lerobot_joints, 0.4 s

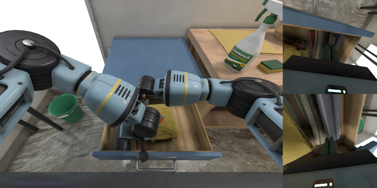R joints 106 14 -97 89 -108 55 -103, 514 65 66, 14 40 -91, -6 92 39, 3. L joints 126 1 -123 111 90 -80 109, 350 63 67, 3 39 -92, -3 92 39, 5. Torso joints 356. Base. Head 0 52. Camera 207 0 571, 62 0 -79, 0 -100 0
{"right_j1.pos": 105.5, "right_j2.pos": 14.1, "right_j3.pos": -96.8, "right_j4.pos": 89.0, "right_j5.pos": -107.9, "right_j6.pos": 54.7, "right_j7.pos": -103.4, "right_grip.pos": 3, "left_j1.pos": 126.4, "left_j2.pos": 1.2, "left_j3.pos": -122.5, "left_j4.pos": 111.3, "left_j5.pos": 89.6, "left_j6.pos": -80.2, "left_j7.pos": 109.2, "left_grip.pos": 4, "t1.pos": 356.1, "forward.pos": 0.0, "left.pos": 0.0, "turn_left.pos": 0.0, "pan.pos": 0.0, "tilt.pos": 51.9}

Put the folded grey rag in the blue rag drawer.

{"right_j1.pos": 104.4, "right_j2.pos": 16.1, "right_j3.pos": -96.8, "right_j4.pos": 90.0, "right_j5.pos": -108.3, "right_j6.pos": 52.8, "right_j7.pos": -104.4, "right_grip.pos": 0, "left_j1.pos": 125.2, "left_j2.pos": -1.4, "left_j3.pos": -122.8, "left_j4.pos": 108.7, "left_j5.pos": 90.1, "left_j6.pos": -81.4, "left_j7.pos": 109.4, "left_grip.pos": 6, "t1.pos": 356.1, "forward.pos": -0.1, "left.pos": -0.1, "turn_left.pos": 0.0, "pan.pos": 0.0, "tilt.pos": 51.9}
